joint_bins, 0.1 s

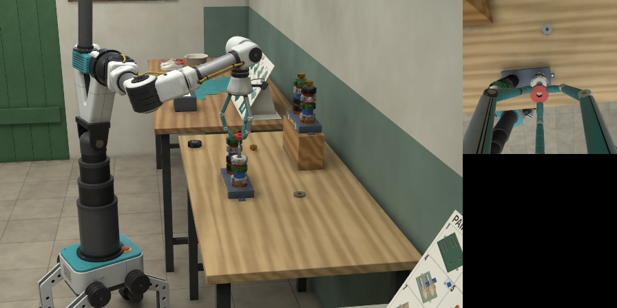R joints 88 108 -68 101 -85 106 -35, 298 -586 215, 0 0 -100, -87 -48 0, 33, tips 0 -24 198, 19 11 198, -19 11 199. Torso joints 301. Base. Camera -895 -2324 917, 52 78 -34, 83 -55 0

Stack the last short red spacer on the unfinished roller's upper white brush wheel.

129 129 124 129 127 125 128 26 128 128 128 128 128 128 128 128 128 128 128 128 128
